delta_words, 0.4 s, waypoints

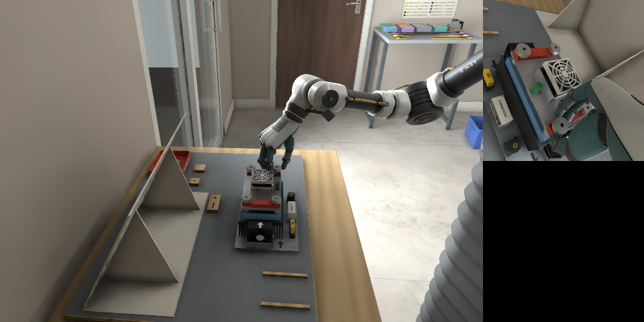R 85 514 810, 0 100 2, -87 1 -49, 24, tips 15 27 124, 24 66 126, 6 66 125, -10 41 65, -22 40 58. Base. Camera 1466, -1 52 85, 100 2 0

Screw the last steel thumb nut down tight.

R left 1 up 1 tipnear 1 ccw 11t500500500i500500500m500500500r500499501l501499502 B500500500
